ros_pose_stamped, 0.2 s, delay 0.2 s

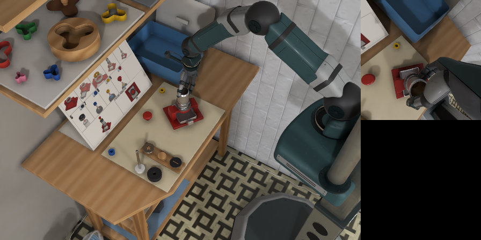R 612 127 146, -17 58 -80, 24 -76 -60, 56, tips 16 8 125, 22 78 125, 4 80 125. Base. Camera -165 872 1426, 43 -40 -81, -69 -72 -1
pose: {position: {x: 0.6118, y: 0.1270, z: 0.1457}, orientation: {x: -0.938, y: -0.141, z: 0.042, w: 0.314}}
gripper: {position: 0.0558}
thumb: {thumb_x: 0.0156, thumb_y: 0.0081, thumb_z: 0.1246}
index: {index_x: 0.0216, index_y: 0.0778, index_z: 0.1255}
middle: {middle_x: 0.0037, middle_y: 0.0800, middle_z: 0.1254}
base: {forward: 0.0000, left: 0.0000, turn_left: 0.000}

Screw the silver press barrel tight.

pose: {position: {x: 0.6067, y: 0.1267, z: 0.1445}, orientation: {x: -0.900, y: 0.298, z: -0.100, w: 0.303}}
gripper: {position: 0.0408}
thumb: {thumb_x: 0.0162, thumb_y: 0.0239, thumb_z: 0.1236}
index: {index_x: 0.0207, index_y: 0.0688, index_z: 0.1243}
middle: {middle_x: 0.0039, middle_y: 0.0724, middle_z: 0.1242}
